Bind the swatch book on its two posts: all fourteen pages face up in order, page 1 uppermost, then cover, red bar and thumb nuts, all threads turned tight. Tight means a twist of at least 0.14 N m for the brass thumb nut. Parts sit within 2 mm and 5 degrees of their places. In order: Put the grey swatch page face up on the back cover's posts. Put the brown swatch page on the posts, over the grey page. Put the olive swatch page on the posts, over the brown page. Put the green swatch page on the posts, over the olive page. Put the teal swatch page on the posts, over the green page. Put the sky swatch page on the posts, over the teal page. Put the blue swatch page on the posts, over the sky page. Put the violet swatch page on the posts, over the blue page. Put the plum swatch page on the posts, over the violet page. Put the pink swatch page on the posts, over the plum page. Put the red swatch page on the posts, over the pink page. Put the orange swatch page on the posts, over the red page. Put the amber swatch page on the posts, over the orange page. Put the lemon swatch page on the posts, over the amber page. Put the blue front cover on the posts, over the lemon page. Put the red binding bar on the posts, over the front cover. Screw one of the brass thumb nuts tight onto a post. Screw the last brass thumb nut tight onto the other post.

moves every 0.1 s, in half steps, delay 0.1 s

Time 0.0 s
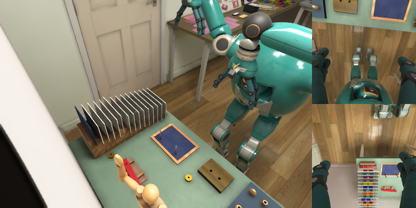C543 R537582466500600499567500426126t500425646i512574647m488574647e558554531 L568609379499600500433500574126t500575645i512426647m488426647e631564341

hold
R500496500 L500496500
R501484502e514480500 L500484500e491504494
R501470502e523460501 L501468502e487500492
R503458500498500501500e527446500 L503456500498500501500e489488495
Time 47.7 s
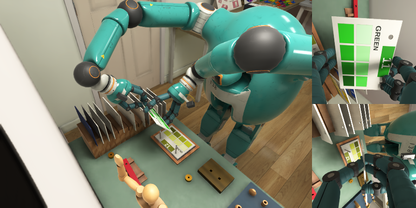C543 R486619380558575530566434536000t500493645i512507646m488507646e477557430 L501629373431561462446421471107t500563645i512439646m488439647e553547339

Lt500497500i500506500m500505500
Lt500496500i500506500m500505500
Lt500500501i500501500m500501500
Lt500496502i500503501m500503501
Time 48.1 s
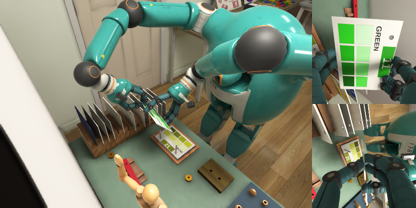C543 R486619380558575530566434536000t500493645i512507646m488507646e477557430 L501629373430561462446421471102t500562645i512443646m488443646e553546339

Ri500479489 Lt500495502i500504501m500503501
Lt500493501i500506501m500505501
Rt500518490i500484492m500485493
Rt500506497i500494498m500495498 Lm500505500
Rt500499500i500501500m500501500
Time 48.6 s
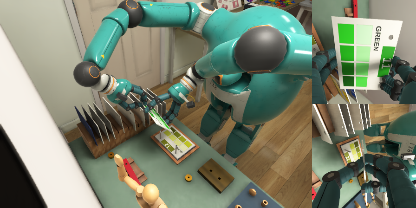C543 R486619380558575530566434536000t500493645i512507646m488507646e477557430 L501629373430561462446421471101t500561646i512443646m488443647e553546339

Rt500498500i500502500m500502500
R499500498t500498500i500503500m500503500
R493494500 L503502500
R487488502 L506504498502500499500
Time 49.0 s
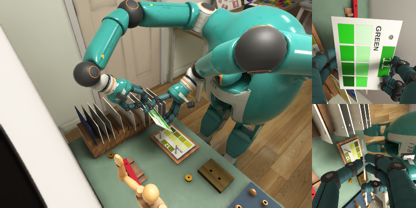C543 R486618380558575530566434536002t500490645i512509646m488510646e477557430 L501629373430561462446421471101t500561646i512443647m488443646e553546339

R483484514496498505500t500499500i500502500 L515512497505498494500
R483488532491496511500t500498500m500501500 L519518496508496487500
R492502557487496519500 L522522499514494478500e509500481
R501518578484494526500m500501500 L524524503519494472500e514498475
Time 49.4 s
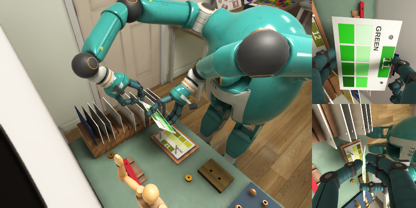C543 R482616385553580527569440540005t500488645i512511647m488511646e476554435 L504632372436567464441426467101t500561646i512443647m488443646e554547337

R509526589481492528500 L523524505521494471500e515502472
R512530592479492529500 L523524505521492471500
R513534594482492530500t500499500 L525526504522492469500
R514530593482492530500e516480616 L522524504521492471500
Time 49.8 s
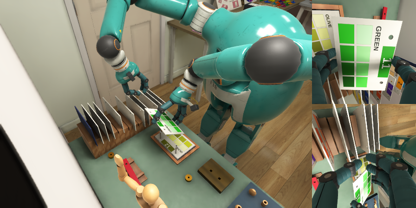C543 R484623404533593517578463551007t500488645i512512647m488511646e473546460 L510638374455585473429447453101t500561646i512443647m488443646e557548331

R514530593479492529500 L522524504520492469500
R515532590481490528500 L522524504521492468500
R514536581484492526500 L524526503522492469500
R510538566486494522500 L521526502521494471500
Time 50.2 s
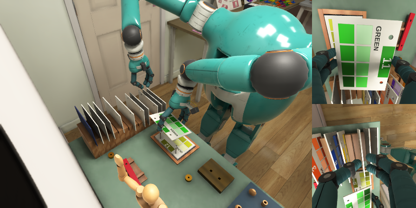C543 R486631425507600503580492560007t500487645i512512647m488511646e480545492 L516645375480597487423476441101t500561646i512443647m488443646e560554324

R509542543490496514500 L520528503517494473500
R505544521 L520532503517494476500
R500536507 L513538501511496485500
R498524501 L504540499507498493500e494526499
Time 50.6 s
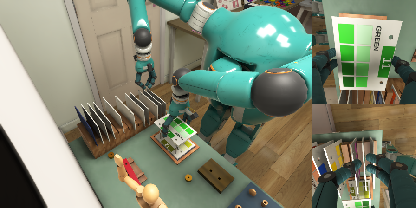C543 R487640431501600499579500561008t500487645i512512647m488511646e482549498 L520652375498600498423497436101t500561646i512443647m488443646e560562321

L503532500
L501520502
L500508500
hold
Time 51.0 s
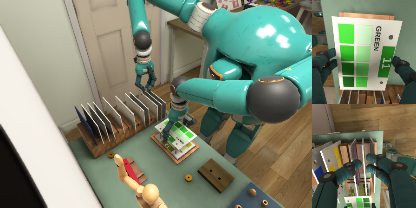C543 R487641431501600499579500561008t500487645i512512647m488511646e482549498 L521657376499600499423499436101t500561646i512443647m488443646e559565322

hold
hold
R500510500500500503500 L500502500497500500500
R500518500e496500491 L500506500
R502522499e494500487 L498510501497500500500
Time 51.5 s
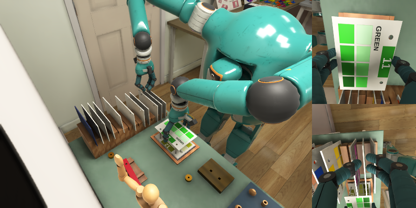C543 R487643431500600499579500561008t500487645i512512647m488511646e481550497 L521658375499600498423498436101t500561646i512443647m488443646e559565322

R500520497 L500512500
R501518502 L500514500
R500512500 L500510500
R500508500 L500510500
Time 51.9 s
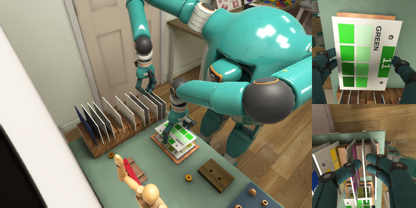C543 R487646431500600499579501561007t500487645i512512647m488511646e480550495 L521660375499600498423498436101t500561646i512443647m488443646e558566323

hold
Rt500499501 L500504500
hold
hold
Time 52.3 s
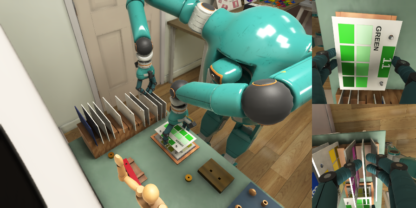C543 R487647431500600499579501561006t500488645i512512647m488511646e480550495 L521661375499600497423498436101t500561646i512443647m488443646e558567323

Rt500498501
Rt500502501i500496500m500497500
Rt500504501i500495500m500496501
Rt500504500 L497504500
Rt500505500i500495500m500495500 L497516500
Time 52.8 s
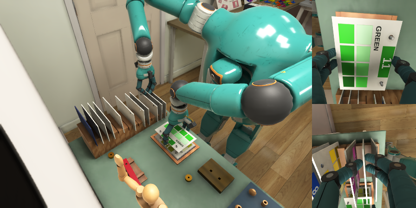C543 R487647431500600499579501561001t500490646i512509647m488509647e480551495 L521662375499600498423498436101t500561646i512443647m488443646e558567323

Rt500505497i500496498m500496498 L500528500
Rt500515492i500489494m500489494 L500536500t500495500m500506501
Rt500524485i500482490m500482490 L500540500
Rt500526484i500480489m500480489 L500532500
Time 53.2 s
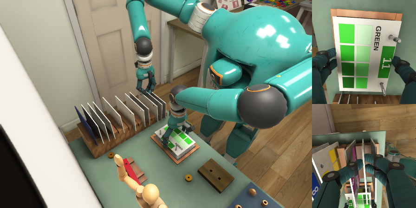C543 R487647431500600499579501561000t500492645i512507646m488507646e480551495 L520668375499600498423498436101t500561645i512443647m488443646e557571324

L500520500
Rt500524485 L500510500
hold
hold
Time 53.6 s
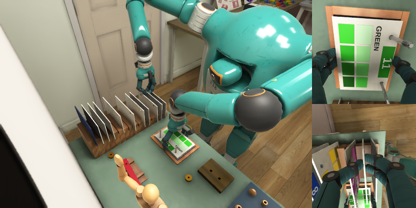C543 R487647431500600499579501561000t500493645i512507646m488507646e480551495 L521672376499600498423498436101t500561645i512443647m488443646e557575324

R500494500 Lt500496501i500504501m500504501
R500484500 Lt500499500i500501500m500501500
R500466500 Lt500501500i500499500m500499500
R498448501 Lt500502500i500498500m500498500
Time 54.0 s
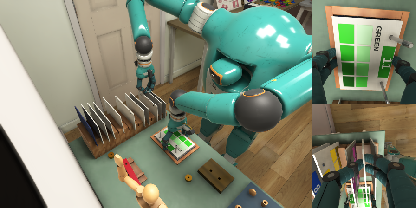C543 R487643431500600499579501561000t500493645i512507646m488507646e481550497 L521672375499600498423498436103t500562645i512442647m488442646e557575324

R495428503 Lt500503500i500497500m500497500
R493414505 Lt500504500i500496500m500496500
R492408503502500499500 Lt500507500i500491500m500491500
R492412499503500498500 L500498500t500505500
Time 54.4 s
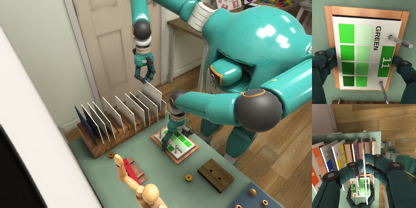C543 R486626432500600499579501561000t500493644i512507646m488507646e486546504 L520672375499600497423498436112t500567645i512438647m488438647e557575324

R487434482506502491500e498474477 L500488500
R483458463511504485500e478470442 L500476500498500501500
R479480443517506478500 L497460502496502508500t500499500
R479498432519508472500 L496448505490504514500
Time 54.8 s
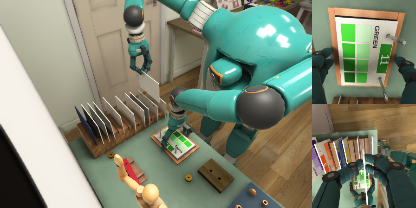C543 R484615427508600505580490559000t500493644i512507646m488507646e485542499 L521668376498600497423496436121t500570645i512432647m488432646e557573324

R478504427519508472500 L493438507485504520500
R478506427519506472500 L493434510481506526500t500500501
R477508426519506472500 L493432510481508528500e494436529
R477508426519508472500 L491434511481508528500
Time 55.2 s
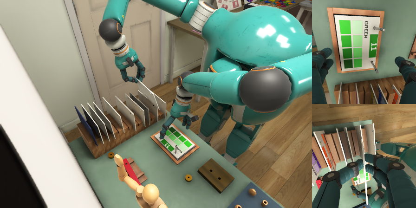C543 R479616411531593518578464552000t500493644i512507646m488507646e476541474 L519654377481597486423476441120t500569645i512432647m488432646e556561326

R477506426519508472500 L491434511479506529500
R481506428517508473500 L493436510479506529500
R493506429515508477500 L490438510481506528500
R512508430512506482500 L485442506481508528500
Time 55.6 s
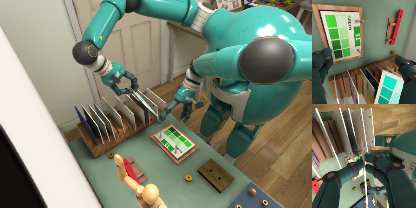C543 R475617395551581528570441541000t500493644i512507646m488507646e473550448 L516640379459587474428451451120t500569646i512432647m488432646e555549333

R534510437507504490500 L475452496479508529500e497466534
R548510444 L465464488479506529500e495476531
R543504460500500500500 L458476483483506527500e493490525
R530504476e507496483 L457484481483506524500
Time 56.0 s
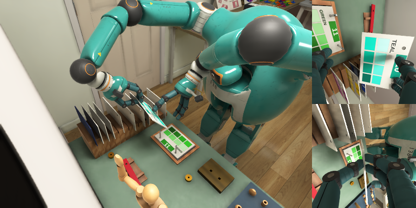C543 R483618382557576531566435537000t500493644i512507646m488507646e477556432 L509629378440571465439430463120t500569646i512432647m488432646e554542340

R514502488 L465488486487504519500
L479490491492504513500
L492500496496502505500
hold
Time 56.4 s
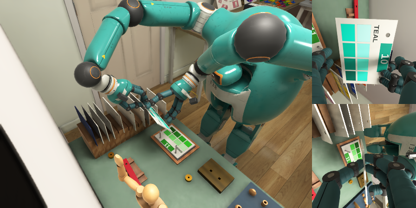C543 R486619380557576531566435537000t500493644i512507646m488507646e478556429 L503627375430560461447420471120t500569646i512432647m488432646e553542343

Rt500523486m500480489
L500500500
L499502498t500496500i500504500m500505500
L489508495501498502500t500495500i500505500m500506500
L483514493i500505500
L487512495t500497500i500505500m500505500
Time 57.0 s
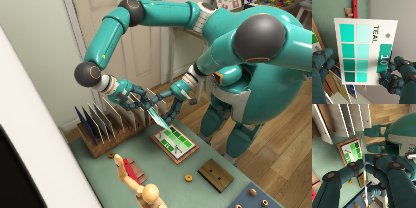C543 R486619380557576531566435537000t500493644i512507646m488507646e478556429 L501628374430560461448420470112t500565646i512436647m488437647e553544343

Li500505500m500505500
Lt500498500i500505500m500505500
Lt500497499i500505500m500505500
Lt500497499i500505500m500506500
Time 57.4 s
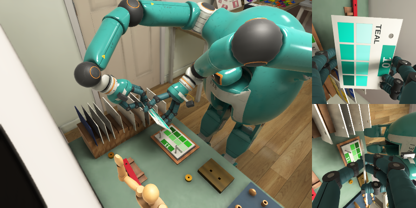C543 R486619380557576531566435537000t500493644i512507646m488507646e478556429 L500629374430560461448420470103t500562646i512442646m488442646e552544343

Lt500499500i500501500m500501500
Lt500497501i500502501m500503501
Lt500495502i500503501m500504501
hold
Lt500494501i500506501m500506501
Rt500518491i500485493m500485493 Li500506500
Rt500506497i500495498m500495498
Rt500499500i500501500m500501500 Li500505500
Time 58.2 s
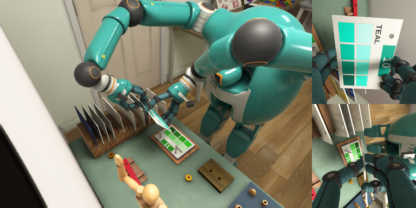C543 R486619380557576531566435537000t500492645i512507646m488508646e478556429 L500629374430560461448420470101t500561646i512443647m488443647e552544343

Rt500498500i500502500m500502500
R500500500t500498500i500503500m500503500 L500500500
R494494499 L503502498
R486486500 L506506498502498499500
R467480502496498505500 L513514498504498492500
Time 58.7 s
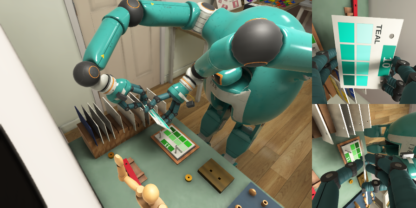C543 R485618380557576531566435537003t500490645i512510646m488510646e478556429 L500630374430560461448420470101t500561646i512443646m488443647e552545343

R448480503493496510500 L519520499510498486500
R434484508488494518500t500498500i500501500 L523522501515496477500
R425494512484494526500m500501500 L524524503519494472500e514498471
R420498515479494529500i500501500 L524522503522494469500e517498468
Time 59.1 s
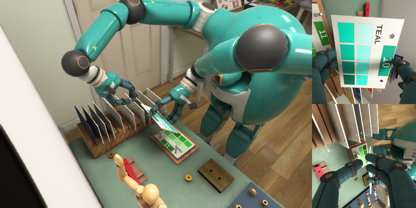C543 R471614381546585526573447544005t500489645i512511646m488511646e477553432 L506635374442574466438433460101t500562646i512443646m488443647e554546338

R418502516479492529500t500499500 L525524504521494468500e514504468
R417500515480492531500 L522524504521494468500e512510469
R419502514480492531500 L524524503522494469500e512514469
R419500514478492531500t500499500 L521522502521494471500
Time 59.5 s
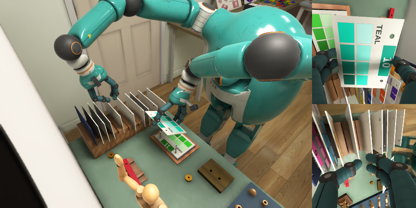C543 R452615385524596514579472555007t500488645i512511646m488512646e476549440 L511641375463590477426456448101t500562646i512443646m488443647e557547331

R420504515479492529500 L524524503521494468500
R429508514483494527500 L524524503521492468500
R441516510486494522500 L521526502521494471500
R463530507490496514500 L520528503520494473500
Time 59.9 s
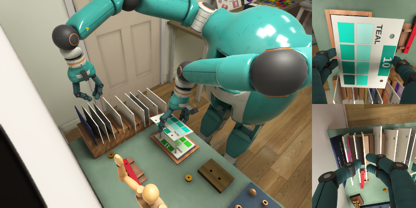C543 R438616387506600503579494560007t500487645i512511646m488512646e474548447 L516645375484598489422480440101t500562646i512443646m488443647e559551326

R482540503496498508500 L518530502517494476500
R494534502 L513536501512496482500
R498522501498500501500 L507540500506498491500
L503534500
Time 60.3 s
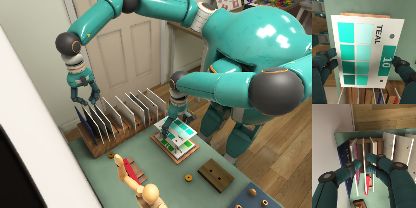C543 R433624388500600499579500562008t500487645i512511646m488512646e473551449 L520654376500600500423500436101t500562646i512443646m488443647e559562322

L500522500500500500500
R502500499 L500510500
hold
hold
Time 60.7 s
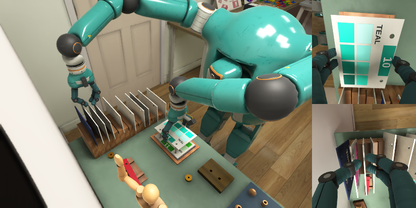C543 R434624388500600499579500562008t500487645i512511646m488512646e473551450 L520657376500600500423500436101t500562646i512443646m488443647e558564323

hold
R501506502 L500502500502500503500
R501510502 L500506500503500505500
R500516500 L502510499504500502500
R500518500e500502493 L502512499502500503500
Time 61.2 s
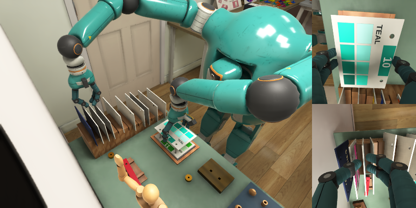C543 R434625388500600499579500562008t500487645i512511646m488512646e473551450 L520658376498600501423499436101t500562646i512443646m488443647e559564322

R500518500 L500512500
R500514500500500500500 L500510500
R500514500 L500510500
R500510500 L500508500
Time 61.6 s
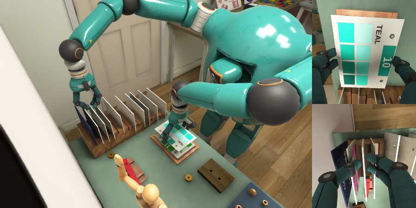C543 R434629388501600499579500562007t500487645i512511646m488512646e472553449 L520661376497600502423499436101t500562646i512443646m488443647e559566321

hold
Rt500499501
hold
hold
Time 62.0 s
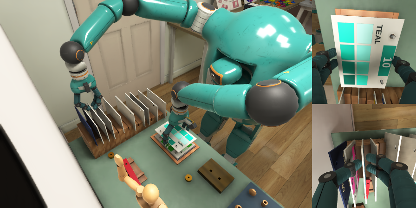C543 R434630388500600499579500562006t500488645i512511646m488512646e472553449 L520661376497600502423499436101t500562646i512443646m488443647e559567321

Rt500504500i500496500m500496500 L500502500
L500506500
Rt500504500i500496500m500496500 L499516498
Ri500495500m500495500 L500526500e495512506
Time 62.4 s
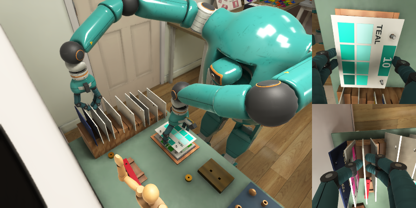C543 R434630388500600499579500562002t500490645i512509646m488510646e472553449 L521662376497600502423499436101t500562646i512443646m488443647e559567321

Rt500504499i500497499m500497499 L500536500e493518507
Rt500514493i500490495m500489495 L498538501
Rt500523486i500483491m500483491 L500530500
Rt500525484i500481490m500481490 L500518500
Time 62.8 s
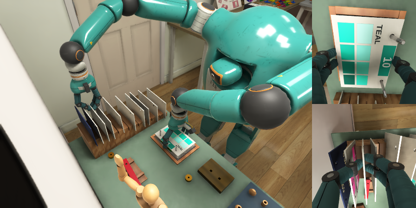C543 R434630388501600499579500562000t500492645i512507646m488507646e472553449 L520670376497600502423499436101t500562646i512443646m488443647e558572323

Rt500525485i500481490m500481490
hold
L500502500
Rm500480490
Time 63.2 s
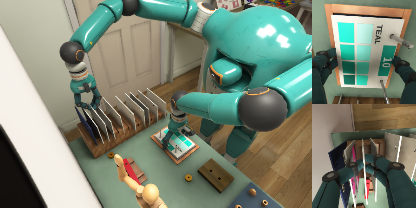C543 R434630388500600499579500562000t500493644i512507646m488507646e472553449 L520671376497600502423499436101t500562646i512443646m488443647e558573323

hold
hold
R499492498 Lt500497500i500502500m500502500
R499482498 Lt500499500i500500501m500500501
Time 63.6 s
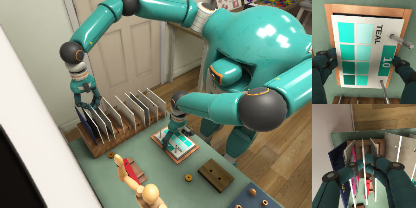C543 R434630388501600500579500562000t500493644i512507646m488507646e472553449 L520671376497600502423499436101t500562646i512443646m488443647e558573323

R504462495 L500500500t500501500i500498500m500498500
R509442489 L500496500t500503500i500497500m500497500
R517422478 L500486500t500504500i500496500m500496500
R524410471 L498472501498502504500t500507500i500491500m500492500
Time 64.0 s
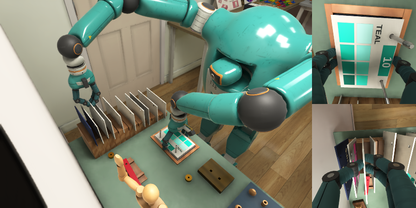C543 R435622387500600499579500562000t500493644i512507646m488507646e473550449 L520671376497600502423499436105t500563645i512442647m488442647e558573323

R530410466502500499500 L497456502493502510500t500505500i500491500m500492500
R534420468504502495500 L496446505489504515500i500494500
R545450478507504490500 L494440509485504520500
R560482487512504482500 L493436510481504526500
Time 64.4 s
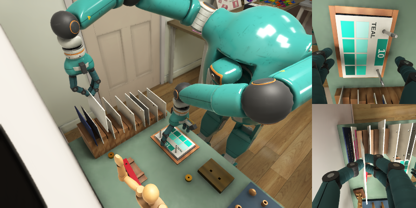C543 R441603380502600500579498561000t500493644i512507646m488507646e477542444 L520662376490599497422491438120t500570645i512432647m488433647e558565323

R568512496516506474500 L491434511478506528500t500499500e492438533
R574530501520508469500 L491434511478506528500e492440537
R576540503521510468500 L493436510478506528500e494446536
R577542502521508468500 L493438510480506527500e494452536
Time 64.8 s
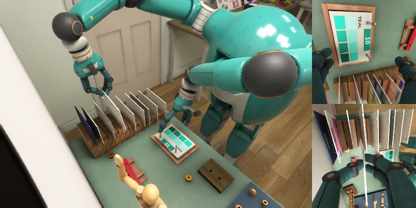C543 R458605379523597513579474555000t500493644i512507646m488507646e478545437 L517646379467593482425463445120t500569645i512432647m488432647e556550331

R578540503521508468500 L489440508480506527500e495456538
R577538504521508471500 L485444503478506528500e495462538
R574536504521508471500 L475454496478506528500e494472536
R570538502519508472500 L465468488480506527500e492486530
